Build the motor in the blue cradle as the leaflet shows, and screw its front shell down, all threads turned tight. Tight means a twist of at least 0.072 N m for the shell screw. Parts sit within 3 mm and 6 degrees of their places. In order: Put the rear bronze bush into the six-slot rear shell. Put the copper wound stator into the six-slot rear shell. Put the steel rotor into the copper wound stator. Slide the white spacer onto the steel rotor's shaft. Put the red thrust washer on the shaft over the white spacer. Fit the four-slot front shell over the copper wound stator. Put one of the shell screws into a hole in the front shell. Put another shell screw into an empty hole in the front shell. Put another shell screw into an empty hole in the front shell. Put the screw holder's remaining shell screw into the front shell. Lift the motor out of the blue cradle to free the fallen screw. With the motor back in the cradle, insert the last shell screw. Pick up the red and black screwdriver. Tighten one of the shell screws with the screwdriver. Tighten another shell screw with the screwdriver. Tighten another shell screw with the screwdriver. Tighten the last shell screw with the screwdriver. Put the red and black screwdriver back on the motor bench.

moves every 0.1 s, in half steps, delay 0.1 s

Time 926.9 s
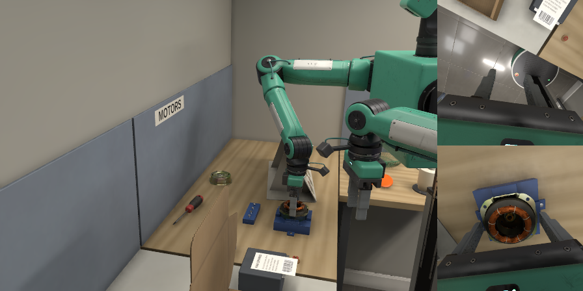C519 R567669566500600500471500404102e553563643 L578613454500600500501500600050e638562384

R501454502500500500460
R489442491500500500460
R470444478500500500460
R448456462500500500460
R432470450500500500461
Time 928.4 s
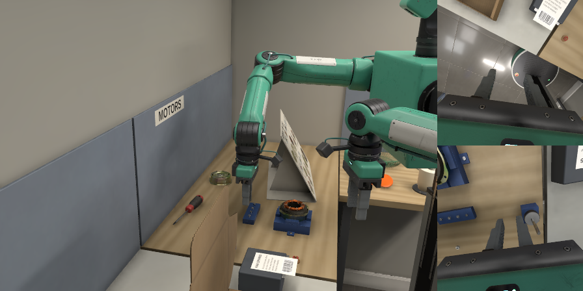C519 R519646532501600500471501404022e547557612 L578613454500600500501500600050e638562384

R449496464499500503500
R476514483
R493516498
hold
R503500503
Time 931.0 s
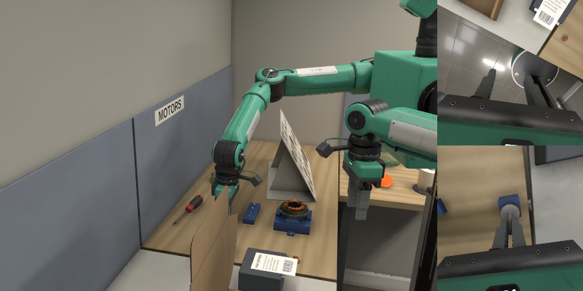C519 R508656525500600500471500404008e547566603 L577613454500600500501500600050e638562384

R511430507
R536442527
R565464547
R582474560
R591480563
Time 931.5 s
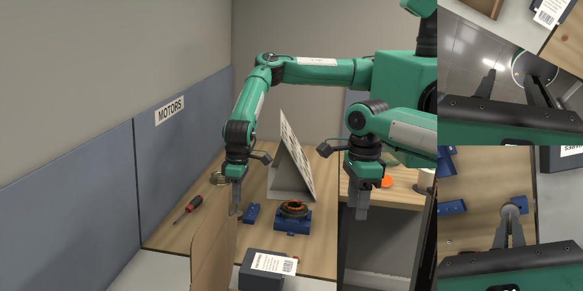C519 R517644532500600500471500404008e547556612 L578613454500600500501500600050e638561384

R594482565
R594482565e515468567
R594482567e518468564
R593482567e520472563
R594484567e522476562
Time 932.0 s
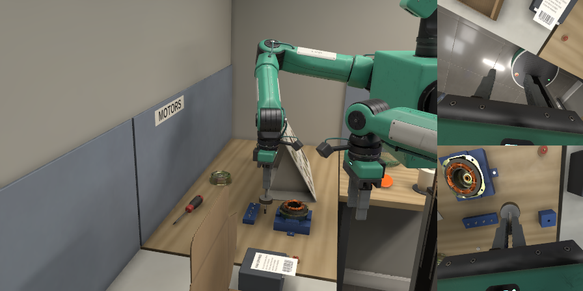C519 R542640549500600500471500404008e551547632 L578613454500600500501500600050e638562384

R594484567e523480560
R592484565e524482557
R586486561e524486555
R557502541e514500531
R527518519e502512506
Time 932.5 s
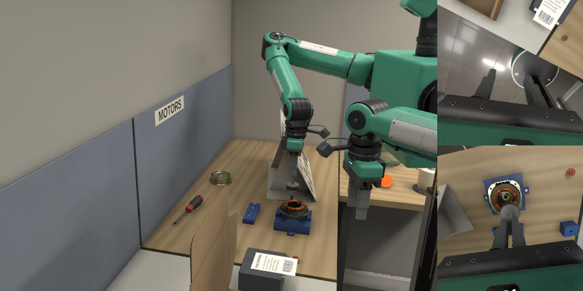C519 R565636566500600499471499404008e557541648 L578612454500600500501500600050e638561384

R508516506
hold
hold
hold
hold
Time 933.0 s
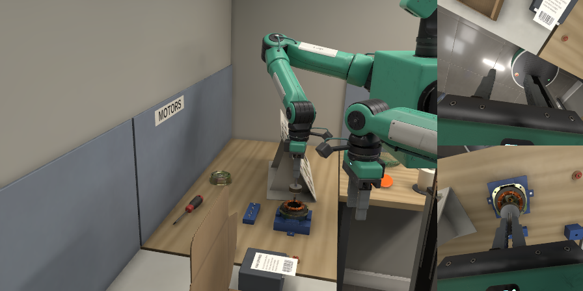C519 R567639567500600500471500404008e557542649 L577613454500600500501500600050e638562384

hold
R501518502
R501536502
R501542502
R503538503
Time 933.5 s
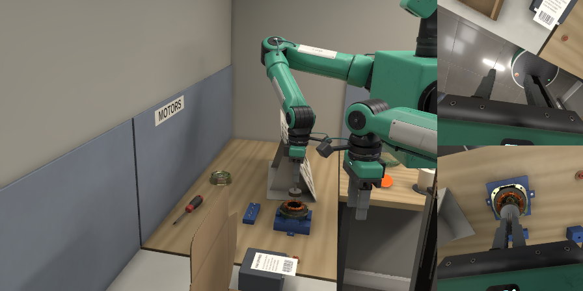C519 R567645567500600500471500404008e556545649 L578613454500600500501500600050e638562384

R503524503
R503506501
hold
hold
hold
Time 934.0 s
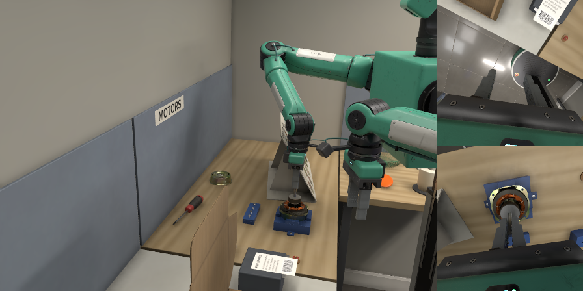C519 R567649567500600500471500404008e555550648 L578613454500600500501500600050e638562384

R501500502
R501504502
R503506501
R503508501
R503508503
R503508503
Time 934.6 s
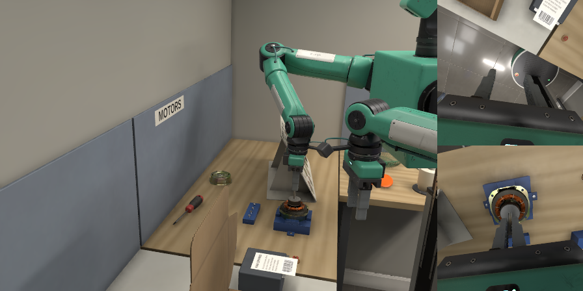C519 R567651567500600500471500404008e555551647 L578613454500600500501500600050e638562384

R503508501
R503508501
R503508501
R503508501e498504492
R503508501e498504492
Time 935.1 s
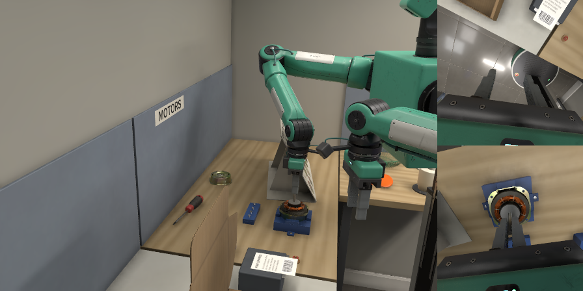C519 R567654567500600500471500404008e555553647 L578613454500600500501500600050e638562384

R501508504e499506498
R501510504e499510498
R501508502e499510496
R503508501e498508494
R503510503e499508496
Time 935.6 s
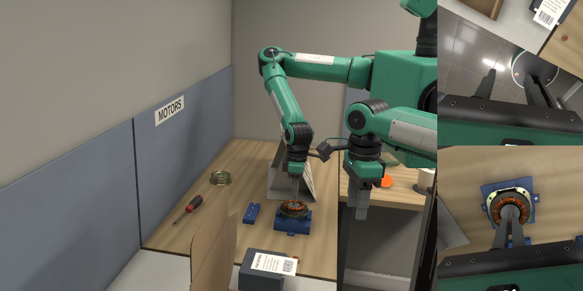C519 R567657567500600500471500404008e554555646 L578612454500600500501500600050e638562384

R503510501e499510496
R503508501e499508496
R503504501e499504496
R503498501e501502502
hold
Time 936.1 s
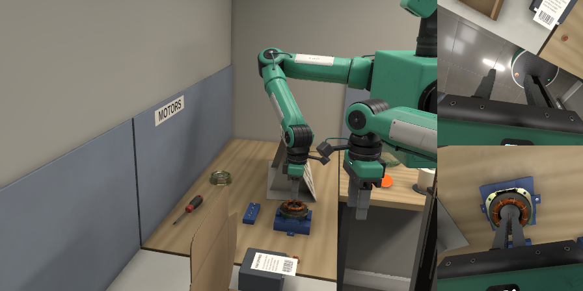C519 R567659567500600500471500404008e554556645 L578612454500600500501500600050e638562384

hold
hold
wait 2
R503498501500500500514
hold
hold
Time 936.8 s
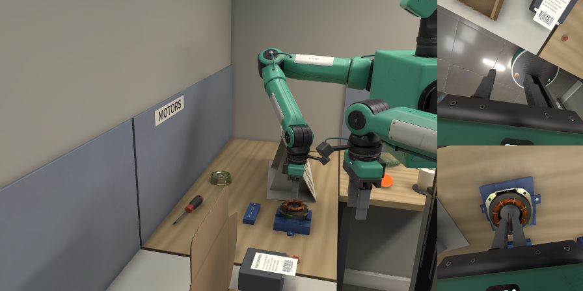C519 R567659567500600500471500404019e554557645 L578613454500600500501500600050e638562384

hold
R501484504
R501460504
R492448509500500500505
R473454521
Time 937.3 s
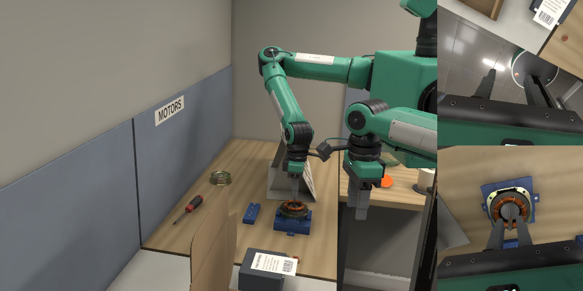C519 R567655567500600500471500404022e554554646 L577613454500600500501500600050e638562384

R450478535
R429506548e520496544
R419524555e518506538
R415528556e516512531
R415528556e513518527
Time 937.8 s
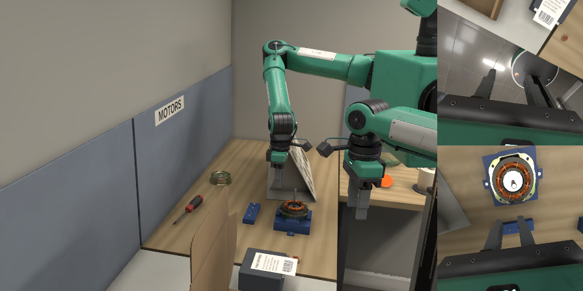C519 R551652576501600500471500404027e559550656 L578613454500600500501500600050e638561384

R417526556e512516524
R417526556e506518513
R414526554e506520513
R414524554499500503500e502524508
R417528556e498528501
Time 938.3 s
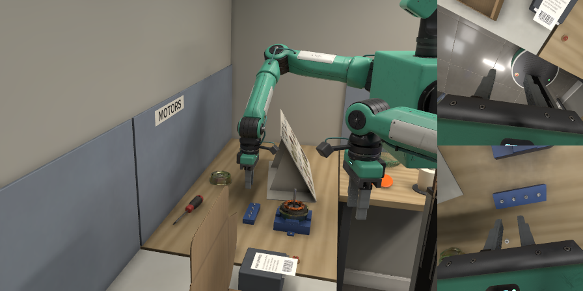C519 R528660591501600500471500404027e562555662 L578612454500600500501500600050e638562384

R416526554e493524492
R420530552e493532490
R430534545
R452544534
R472546519
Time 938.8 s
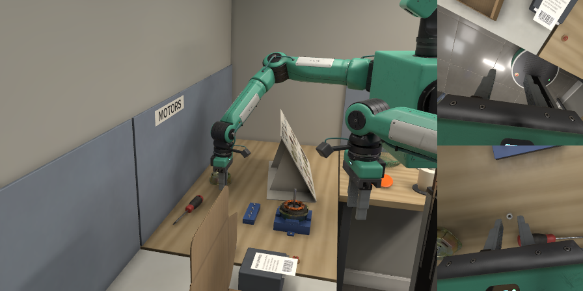C519 R505669606501600500471500404027e561563661 L578613454500600500501500600050e638562384

R488542508
R499530503
hold
R503502501
hold
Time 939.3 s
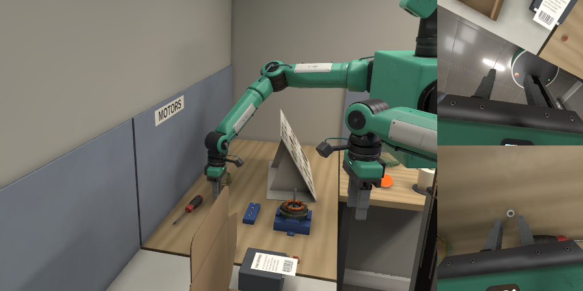C519 R501678608500600500471500404027e560570658 L578613454500600500501500600050e638562384

hold
hold
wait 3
R510508497
R515518493
R513524494
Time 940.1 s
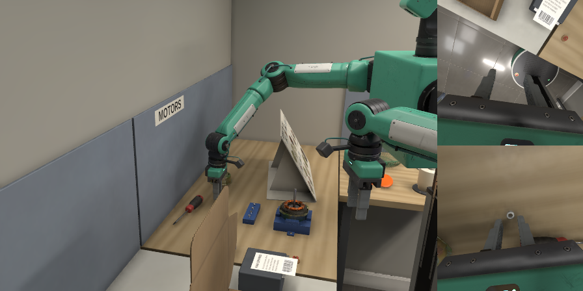C519 R502680608500600500471500404027e560570658 L578613454500600500501500600050e638562384

R508522498
R504514501
hold
hold
R501498502500500500483
hold
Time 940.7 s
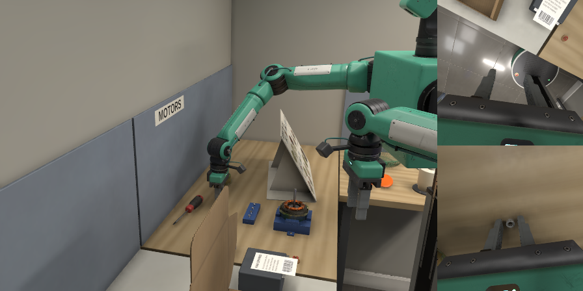C519 R504684607500600500471500404027e560573657 L578613454500600500501500600050e638562384

R502498499
hold
hold
R503498501500500500496
R503498501500500500504
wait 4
R506474500
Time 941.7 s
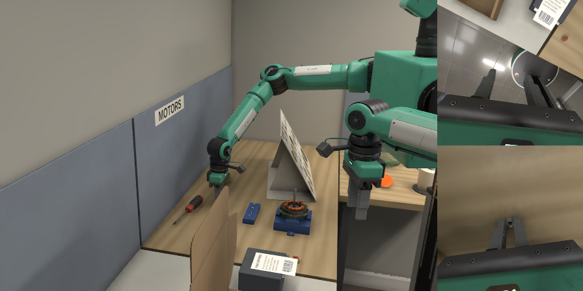C519 R504684607501600500471500404014e559573657 L578613454500600500501500600050e638562384

R515452495
R538444480e504460513
R564450463e503454510
R577454453
R583458451
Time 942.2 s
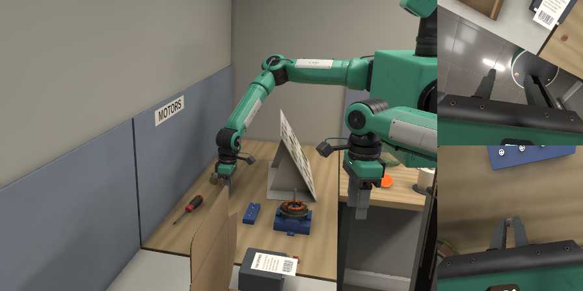C519 R513672601500600500471500404014e561564660 L578612454500600500501500600050e638561384

R583458451
R583460451
R585460450
R585460450e493470485
R583460451
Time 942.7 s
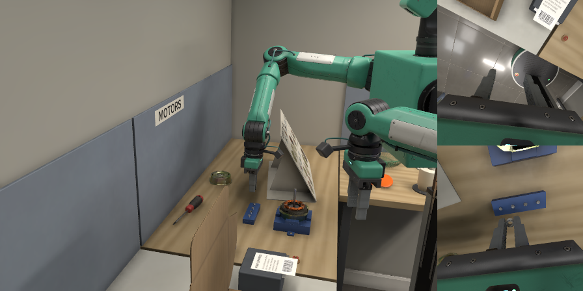C519 R536661586500600500471500404014e561556661 L578613454500600500501500600050e638561384

R583458451
R585460450
R583460451
R583460451
R578464454e483484459
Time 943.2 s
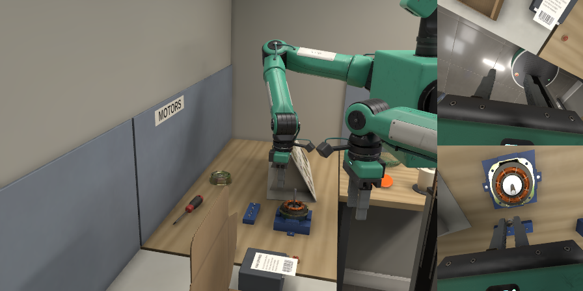C519 R558650572500600500471500404014e558549654 L578613454500600500501500600050e638561384

R554486471e486492462
R526508488
R508512498
hold
hold
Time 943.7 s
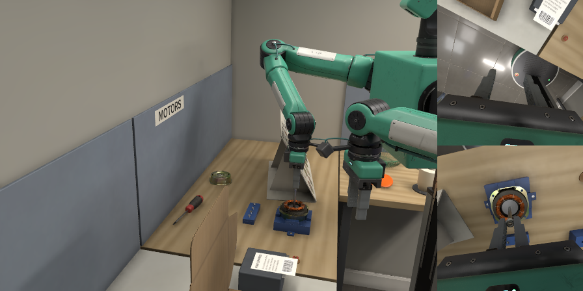C519 R567648566500600500471500404014e555548647 L577613454500600500501500600050e638562384

hold
hold
R501500502
R501504502
R501508504
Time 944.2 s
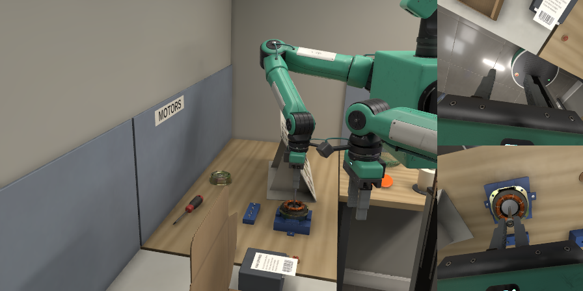C519 R567649566500600500471500404014e555548647 L578613454500600500501500600050e638562384

R501510504
R501510502
R503508501
R503504501
hold
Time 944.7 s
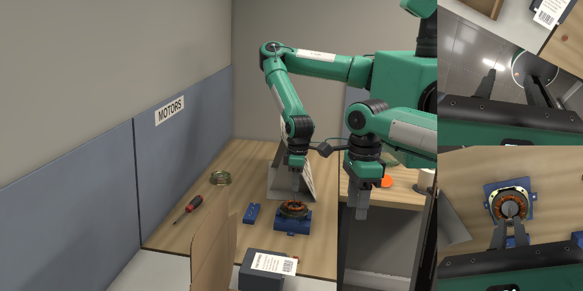C519 R567651566500600500471500404014e555550647 L578613454500600500501500600050e638562384

hold
R503514501
R503530501
R503544503
R501550504
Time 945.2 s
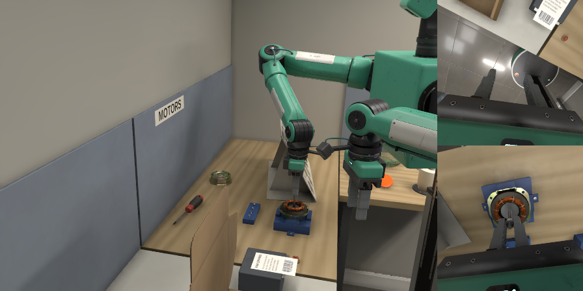C519 R567656566500600500471500404014e554553646 L578613454500600500501500600050e638562384

R501548502
R503540501
R503526501
R503512501
R503504501
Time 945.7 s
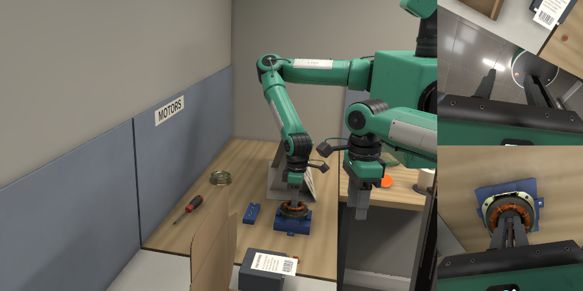C519 R567667566500600500471500404014e553562644 L578613454500600500501500600050e638562384

R501500502500500500510
R501500502500500500505
hold
hold
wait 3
R503470503e501472504
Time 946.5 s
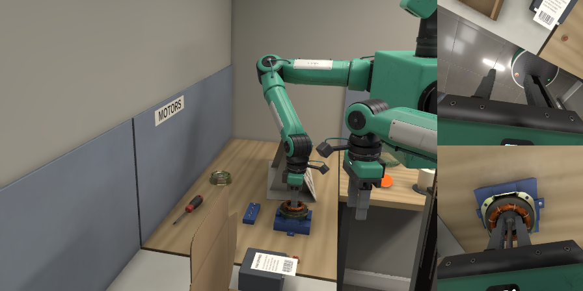C519 R567667566500600500471500404019e553562644 L578613454500600500501500600050e638562384

R503440503
R502416499
R502412493500500500511
R497446463500502500500
R492490429500506500500e475500433
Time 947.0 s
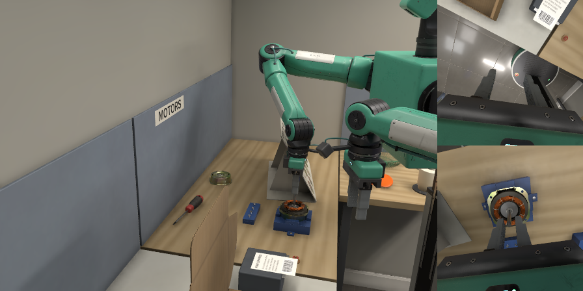C519 R567651566500600500471500404026e555551646 L578613454500600500501500600050e638562384

R490518407500506500500e468522405
R487526399500506500500e472532398
R487526399500508500500e478536404
R488526403498508501500e486536402
R490528402498506501500
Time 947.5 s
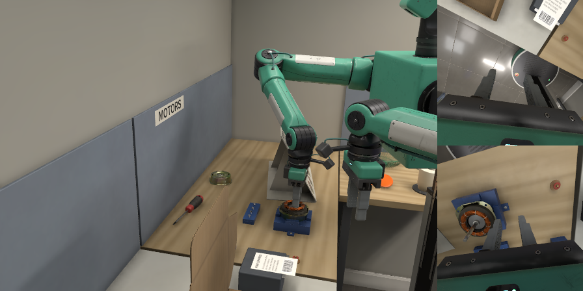C519 R563654541501600500465501406030e548556622 L577613454500600500501500600050e638562384

R488528403498506501500
R489536411498506501500
R490542423498506501500
R494548447
R497550471499502503500
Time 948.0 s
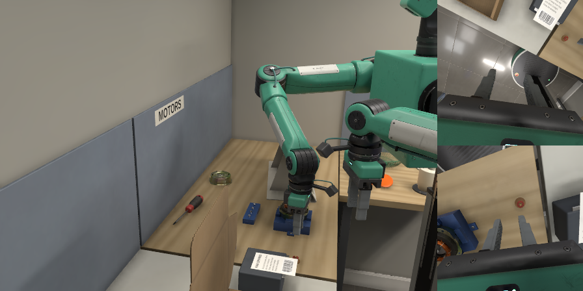C519 R560664516501600500460501408030e547567599 L578613454500600500501500600050e638561384

R499546490
R502538499
R501522502
hold
hold
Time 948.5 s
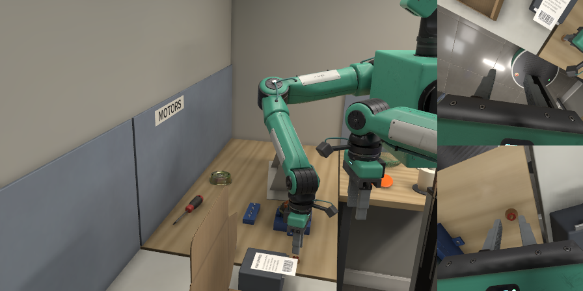C519 R559675512500600500459500409030e549575593 L578613454500600500501500600050e637561384

hold
R501512502
R498526501
R500530500
R502526499
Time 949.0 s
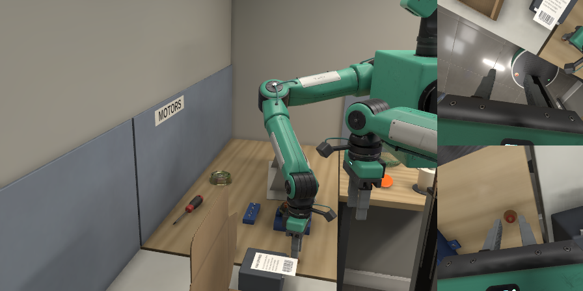C519 R559679512500600500459500409030e549577592 L578613454500600500501500600050e638561384

R503516501
hold
hold
R501498502500500500484
hold
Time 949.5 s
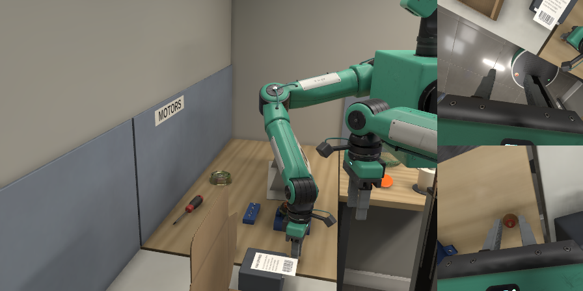C519 R559682512500600500459500409030e550580592 L578613454500600500501500600050e638561384

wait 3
R503498501500500500496
hold
hold
R501480504
R502460506
R504448511
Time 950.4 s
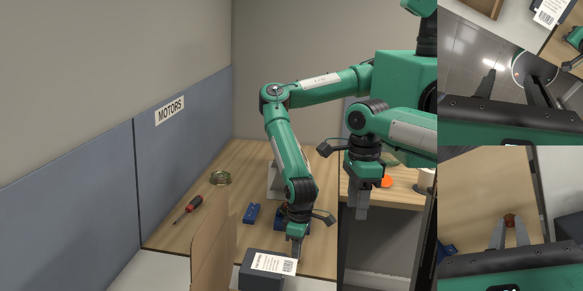C519 R559679512500600500459500409017e549577593 L578613454500600500501500600050e638561384

R505444522
R509444548500496500500e489454545
R513446574500494500500e489448566
R516452589500494500500e493450578
R516456596500494500500
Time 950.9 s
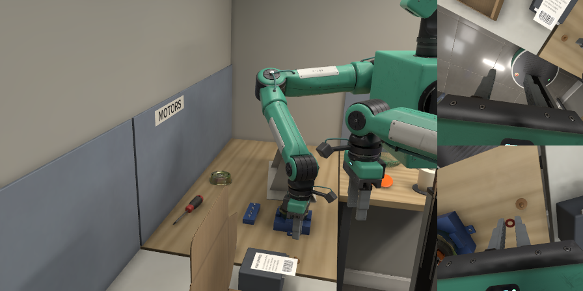C519 R560666521500600500461500408017e547567603 L578613454500600500501500600050e638562384

R516458598502494499500
R517458600501494497500
R517460600501492497500
R517460600500492500500
R516458598500494500500e529454593
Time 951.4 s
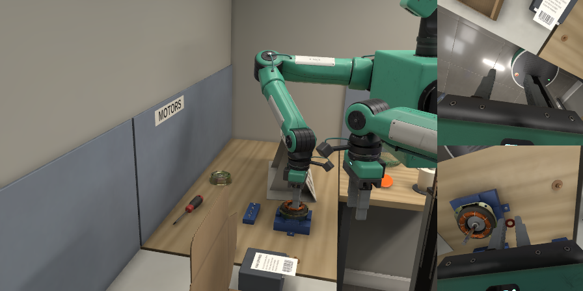C519 R564655548500600499467500406017e549555628 L578613454500600500501500600050e638561384

R514462592502494499500
R511486562
R507508529
R503512510
hold
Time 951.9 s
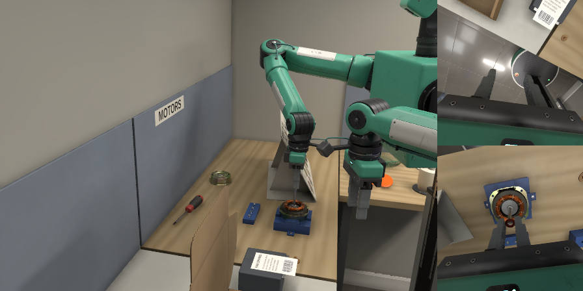C519 R567649567501600500471500404017e555549647 L578612454500600500501500600050e638562384

hold
hold
hold
hold
R501500502
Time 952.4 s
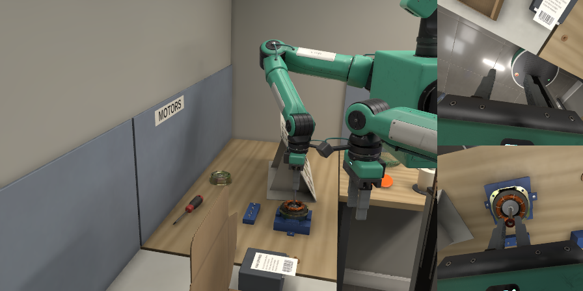C519 R567650567501600500471500404017e555549647 L578612454500600500501500600050e638562384

R501504502
R501506502
R503508501
R503510501
R503510503
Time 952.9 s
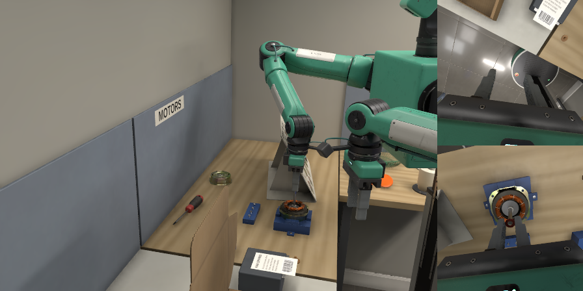C519 R567652567501600500471500404017e555550646 L578613454500600500501500600050e638562384

R503508503
hold
hold
R501502502
R501518502
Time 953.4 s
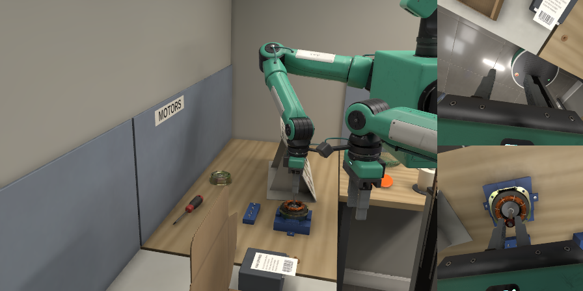C519 R567653567501600500471500404017e554551646 L578613454500600500501500600050e638562384

R503536501
R503550501
R501556502
R503542501e494524487
R503522501e496512495
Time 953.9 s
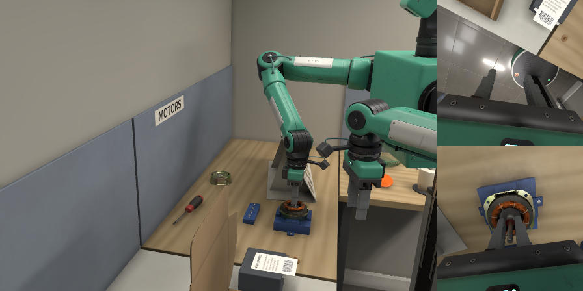C519 R567665567501600500471500404017e553560643 L577613454500600500501500600050e638562384

Re499506498
R501500502498500501510
R503498503498500501505
hold
R501500502
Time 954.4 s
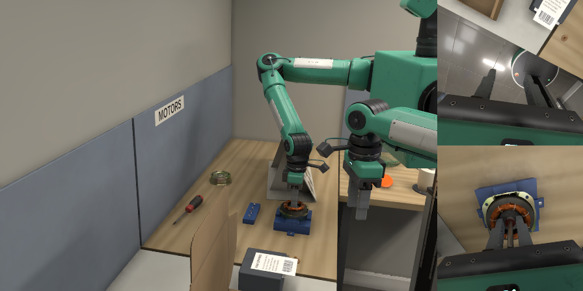C519 R567666567500600499471500404022e553561644 L578613454500600500501500600050e638562384

hold
R503498501
hold
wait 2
R503472501
R503442501
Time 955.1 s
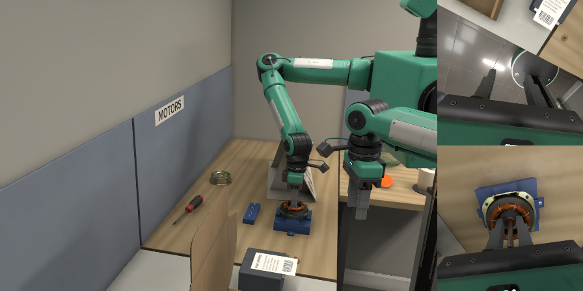C519 R567666567500600499471500404022e553561644 L578613454500600500501500600050e638562384

R501416502
R498406507500500500540e516430516
R483424524500500500540e523440535
R464456545500500500540
R445486566500500500540
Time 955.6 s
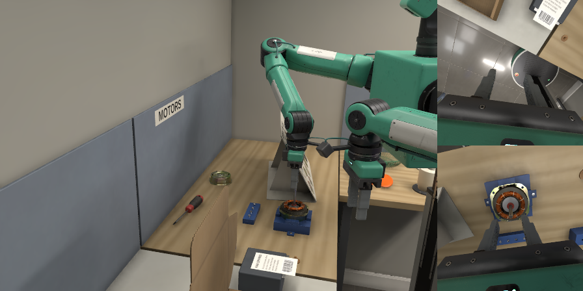C519 R565646568500600499471499404051e557546650 L578613454500600500501500600050e638562384

R432502576500500500538
R428508579
R429508581e535502552
R428508579e530506543
R428508579e535530552
